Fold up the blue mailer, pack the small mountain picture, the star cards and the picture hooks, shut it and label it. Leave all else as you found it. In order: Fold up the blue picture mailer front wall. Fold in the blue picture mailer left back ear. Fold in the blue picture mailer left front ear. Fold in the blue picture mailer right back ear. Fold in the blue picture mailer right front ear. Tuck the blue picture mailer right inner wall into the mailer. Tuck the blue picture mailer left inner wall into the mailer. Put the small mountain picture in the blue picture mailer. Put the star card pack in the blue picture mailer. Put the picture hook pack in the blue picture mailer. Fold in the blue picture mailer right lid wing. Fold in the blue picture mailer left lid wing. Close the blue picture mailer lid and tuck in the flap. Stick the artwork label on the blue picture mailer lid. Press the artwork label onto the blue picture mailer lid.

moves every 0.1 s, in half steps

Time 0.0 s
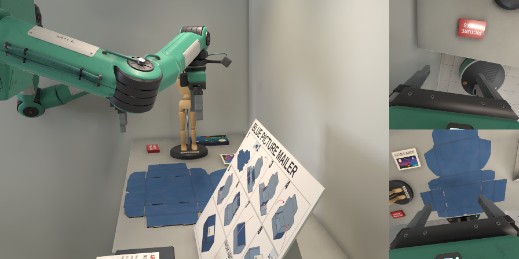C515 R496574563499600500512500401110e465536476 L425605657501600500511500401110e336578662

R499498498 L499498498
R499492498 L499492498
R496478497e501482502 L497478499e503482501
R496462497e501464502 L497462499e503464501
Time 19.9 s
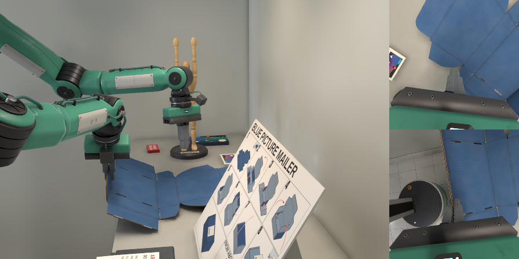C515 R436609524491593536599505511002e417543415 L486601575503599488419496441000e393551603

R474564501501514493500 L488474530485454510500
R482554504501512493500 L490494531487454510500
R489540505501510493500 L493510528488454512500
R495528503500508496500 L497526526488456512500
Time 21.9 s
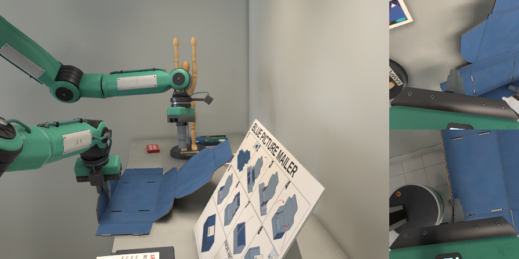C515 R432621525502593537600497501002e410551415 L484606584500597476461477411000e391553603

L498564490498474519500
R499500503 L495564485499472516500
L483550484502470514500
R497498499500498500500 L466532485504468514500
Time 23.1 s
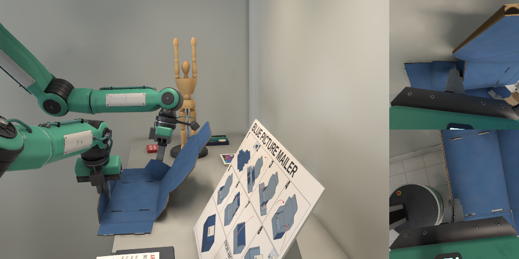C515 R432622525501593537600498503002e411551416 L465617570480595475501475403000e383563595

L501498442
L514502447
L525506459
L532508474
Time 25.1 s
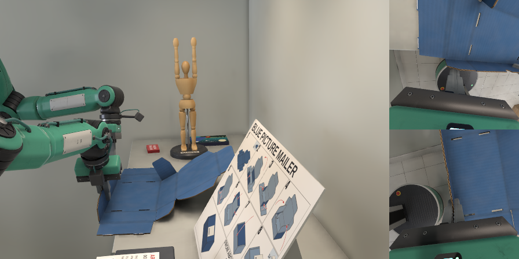C515 R432622525502593537600497502002e411551416 L429617578501597474501474403000e338574611

L549512501
L556502491
L552498480
L545496465
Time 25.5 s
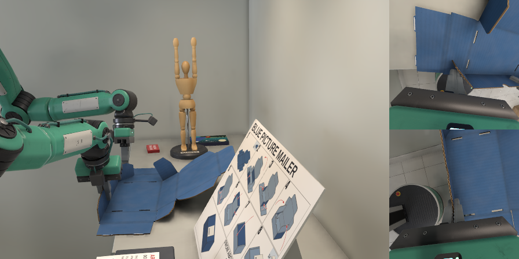C515 R433622525502593537600497502002e410551416 L440619577500597474501474403000e348574608

L534496455
L521496446
L504498443
L489498443
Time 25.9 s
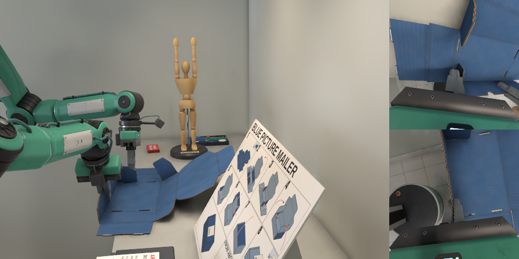C515 R433622525502593537600497502002e410551416 L445619566500597474501474403000e354575602

L479498450
L470498461
L475498474
hold
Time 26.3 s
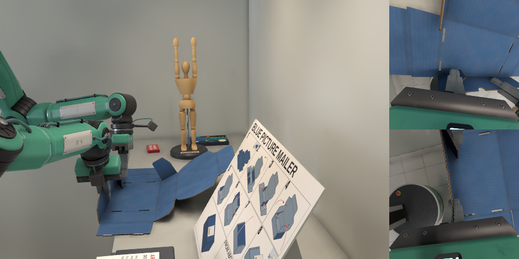C515 R432622525502593537600497502002e411551416 L441619558501597475501475403000e351577599

L501478497501500502500
L511440504505500502500
L532424511510500502500
L559438521516500506500
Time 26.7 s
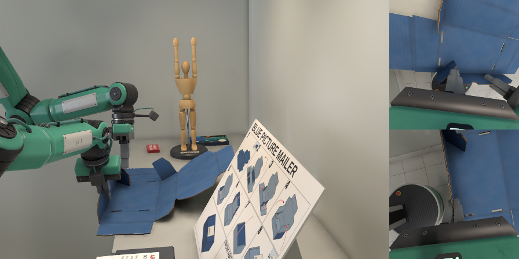C515 R432622525501593537600497502002e411551416 L443609559500598478502478402000e357575599

L577458527520502508500
L588472531520502510500
L589478533520502510500
L589478533520500510500
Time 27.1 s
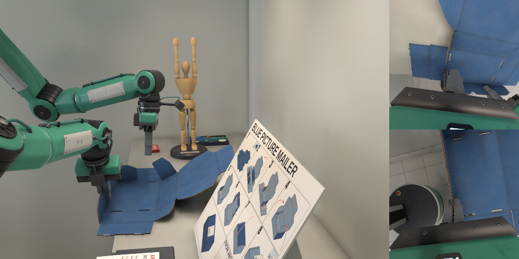C515 R432622525501593537600498503002e411551416 L462603565492599492502493400000e378566597

L567482525516500506500
L530488512508500503500
hold
hold
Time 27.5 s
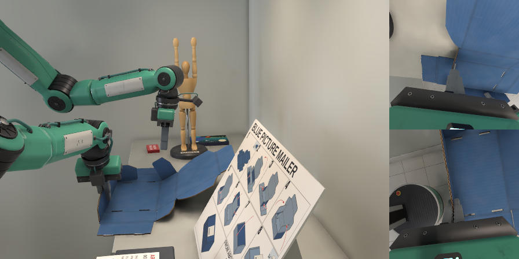C515 R432622525501593537600497503002e411551416 L471600569488599500502500400000e388559595

hold
hold
hold
L499500498
hold
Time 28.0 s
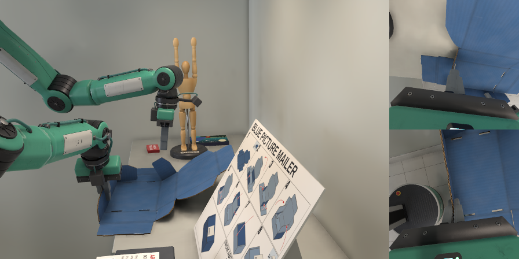C515 R432622525501593537600497503002e411551416 L471600569489599500502500400000e388560595

hold
hold
L500514500501500506538
L503532501500500513500
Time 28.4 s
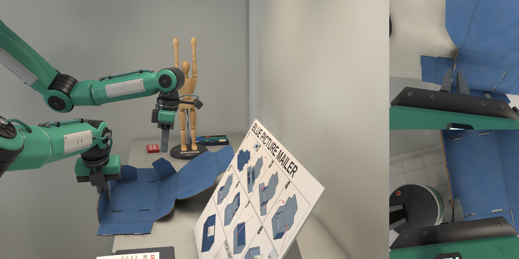C515 R432622525501593537600497503002e411551416 L471603569485599500502500400023e389559594

L499546498500500513500
L494554496
L488558494501500502500
L486554498
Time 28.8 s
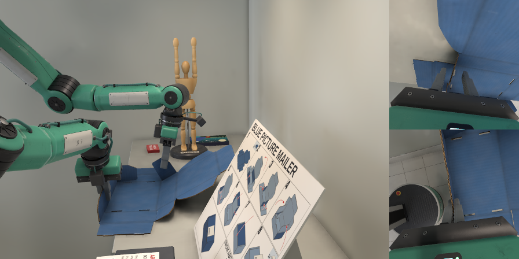C515 R432622525501593537600497503002e411551416 L470615568480598500502500400038e390559591

L488544497
L490532498
L496514500
hold
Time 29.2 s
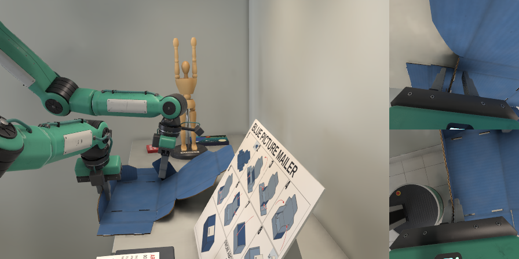C515 R432622525501593537600497503002e411551416 L469621568480598500502500400038e388561590

hold
L497498499
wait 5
L497496499500500500462
hold
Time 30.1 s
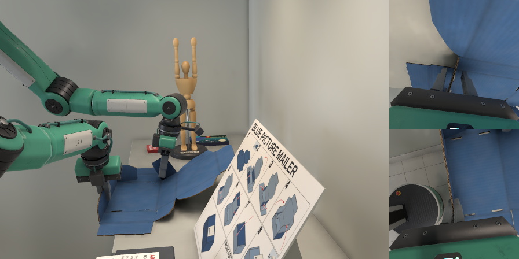C515 R432622525501593537600497503002e411551416 L469621568480598500502500400024e388561590

L498498501
hold
hold
hold
L496498502500500491500
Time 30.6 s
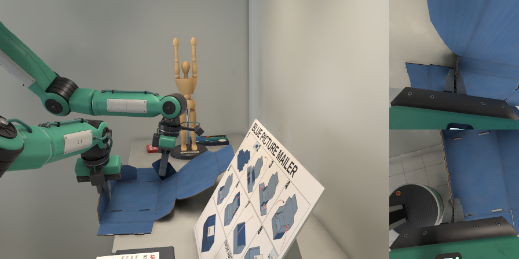C515 R432622525502593537600497503002e411551416 L469621568480598499502500400002e388561590

L495500503500500478500
L493500503502500466500
L492500502503500463500
L492502502503500463500
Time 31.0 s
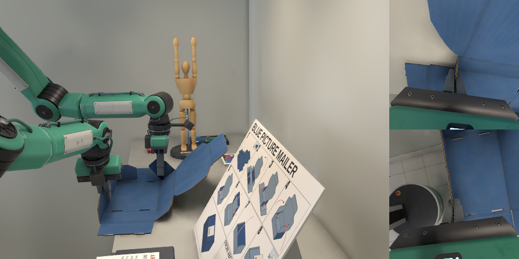C515 R432622525501593537600497503002e411551416 L467620568501600500502500400002e377567595

L492502502503500463500
L493504503501500464500
L493504503501500464500
L493506503503500463500
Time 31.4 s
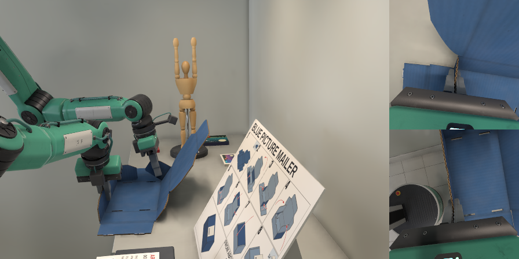C515 R433622525502593537600497503002e411551416 L466621568528596500501499400002e363572600

L495506503503498463500
L495506503501500464500
L495508503501500464500
L495508503503498463500
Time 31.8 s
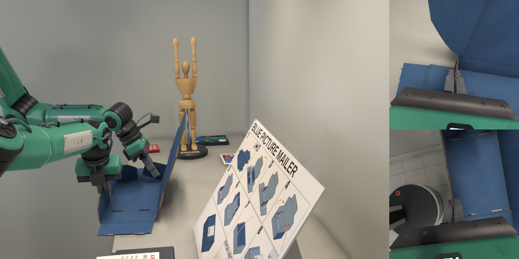C515 R433622526502593537600497503002e411551416 L465621568553585500501500400002e349576603

L495508503503498463500
L497510504501500464500
L499510503501500464500
L499508503501498473500
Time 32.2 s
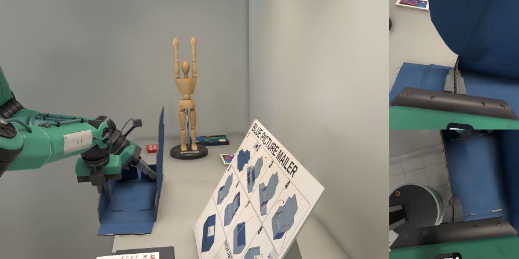C515 R433622526502593537600497503003e411551416 L464622568574567501501500400002e336578601

hold
L502506504501498493500
hold
hold
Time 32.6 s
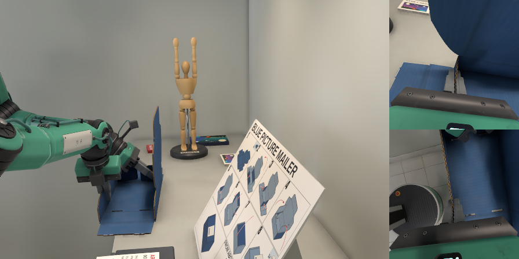C515 R433622525502593537600497502003e411551416 L464622567576565501501500400002e335579600

R496498497499500503523
hold
hold
L501506502499500494500
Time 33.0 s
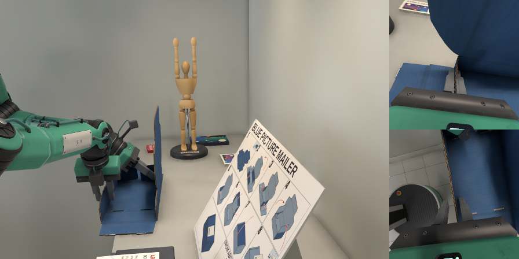C515 R432622525501593537600498502026e411551416 L464622568576565501502500400002e335579600

R501482493e510486493
R500450482 L500510500
R500426471501502502500 L502514499
R498420468501504502500 L502520499
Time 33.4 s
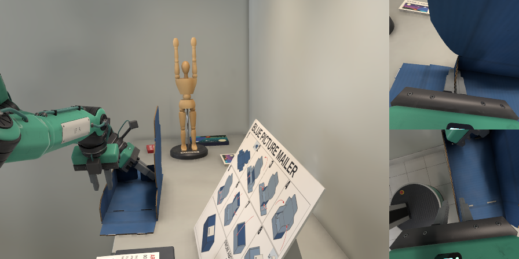C515 R432611521501593537600499501026e413547411 L464622568576564501501500400002e335579600

R505434464503514505500 L502522499
R519456465509532514500
R524478466513544518500
R525486468514548520500
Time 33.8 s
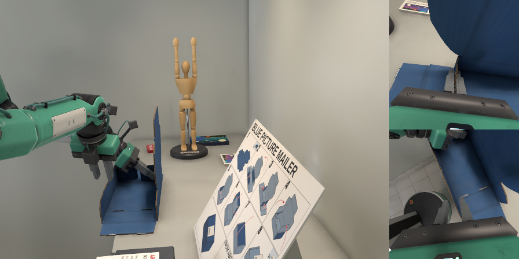C515 R436602513502590543597509477026e410544402 L464622568577564501501500400002e335579600

R526488470514548520500
R528490471511548519500
R528494471511548519500
R529496473512548521500
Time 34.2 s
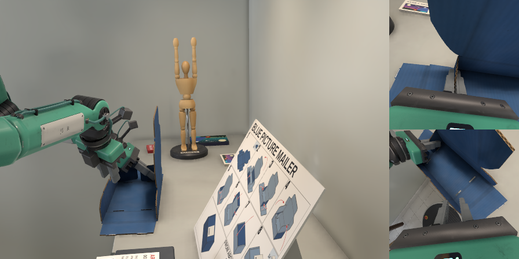C515 R442600507506587550580526446026e404546395 L464622568577564501501500400002e335579600

R534500473512548521500e479504479
R537504476512548521500
R540508477512546521500
R541512478510546522500
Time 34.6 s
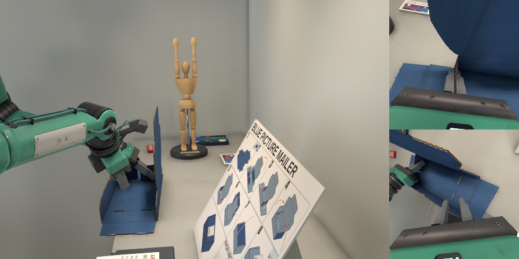C515 R450602501510584554551542425026e399548391 L464622568577564501501500400002e335579600

R546514480510546522500
R549520481511546523500
R549522481511546523500
R550522483511546523500
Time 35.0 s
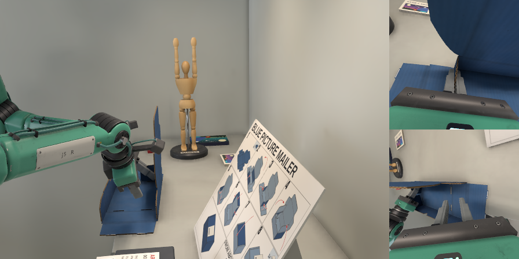C515 R460606497515581556515554417026e396551392 L464622568577564501501500400002e335579600

R538518486509536518500
R519508493504518509500
hold
hold
hold
